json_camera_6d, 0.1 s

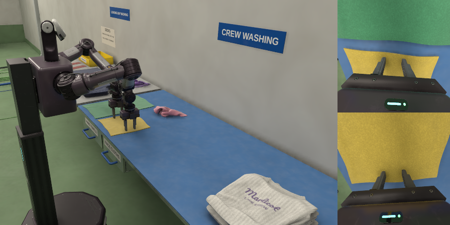R -239 96 1787, -2 92 39, 87 -18 46, 45. L -344 22 1953, -2 92 39, 87 -18 47, 45. Base. Camera 1629, 2 -92 -39
{"right": {"position": [-0.239, 0.096, 1.787], "rotation": [-0.495, -0.351, 0.795, 0.869, -0.180, 0.461], "gripper": 0.045}, "left": {"position": [-0.344, 0.022, 1.953], "rotation": [-0.497, -0.350, 0.794, 0.867, -0.175, 0.466], "gripper": 0.045}, "base": [0.000, 0.000, 0.000]}

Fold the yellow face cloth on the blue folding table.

{"right": {"position": [-0.239, 0.096, 1.787], "rotation": [-0.495, -0.351, 0.795, 0.869, -0.180, 0.461], "gripper": 0.045}, "left": {"position": [-0.343, 0.023, 1.953], "rotation": [-0.497, -0.350, 0.794, 0.867, -0.174, 0.467], "gripper": 0.045}, "base": [0.000, 0.000, 0.000]}
